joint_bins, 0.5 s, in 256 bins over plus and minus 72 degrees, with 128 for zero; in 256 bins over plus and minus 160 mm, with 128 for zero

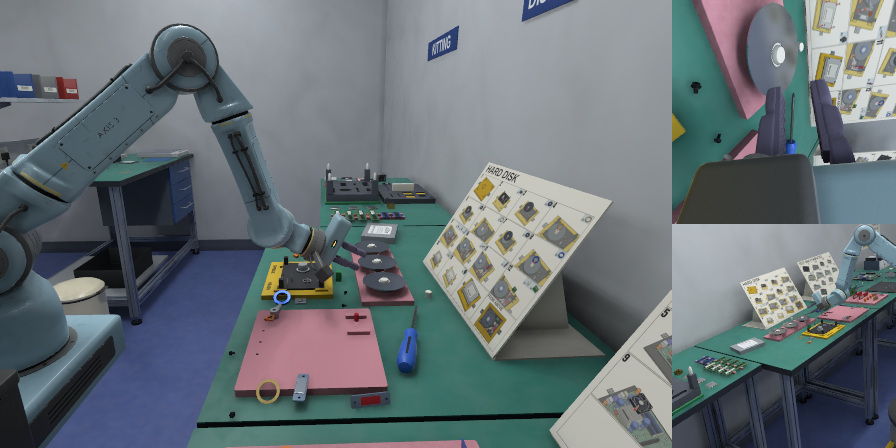R joints 64 42 -2 120 29 -51 -79, 276 -561 898, 18 -86 -49, 8 -48 87, 20. Torso joints 502. Base. Camera -508 -496 1219, 96 -3 -29, -3 -100 0

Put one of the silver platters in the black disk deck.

127 130 127 128 131 122 130 72 128 128 128 128
